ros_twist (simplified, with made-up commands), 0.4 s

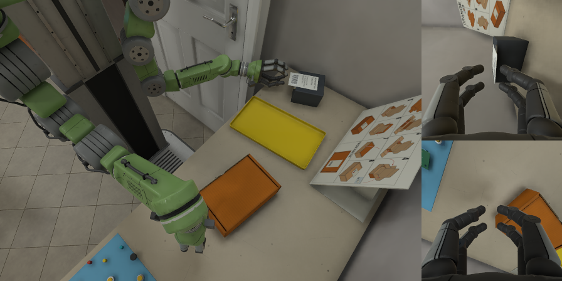R 582 -147 940, 4 0 -100, -58 82 -2, 19, tips 18 -18 147, 18 17 146, -18 18 146, -18 -17 146. L 411 532 885, 86 51 -4, -4 -2 -100, 27, tips 19 22 146, 18 -22 146, -18 -22 146, -18 22 147. Base. Camera 688 -170 1578, -36 34 -87, 73 68 -4

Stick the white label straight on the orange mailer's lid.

right_twist: {linear: {x: 0.000, y: 0.000, z: 0.000}, angular: {x: 0.00, y: 0.00, z: 0.00}}
right_gripper: {position: 0.019}
right_thumb: {thumb_x: 0.000, thumb_y: 0.000, thumb_z: 0.000}
right_index: {index_x: 0.000, index_y: 0.000, index_z: 0.000}
right_middle: {middle_x: 0.000, middle_y: 0.000, middle_z: 0.000}
right_ring: {ring_x: 0.000, ring_y: 0.000, ring_z: 0.000}
left_twist: {linear: {x: 0.048, y: 0.024, z: -0.021}, angular: {x: 0.03, y: -0.07, z: 0.01}}
left_gripper: {position: 0.027}
left_thumb: {thumb_x: 0.000, thumb_y: 0.000, thumb_z: 0.000}
left_index: {index_x: 0.000, index_y: 0.000, index_z: 0.000}
left_middle: {middle_x: 0.000, middle_y: 0.000, middle_z: 0.000}
left_ring: {ring_x: 0.000, ring_y: 0.000, ring_z: 0.000}
cmd_vel: {linear: {x: 0.000, y: 0.000}, angular: {z: 0.000}}
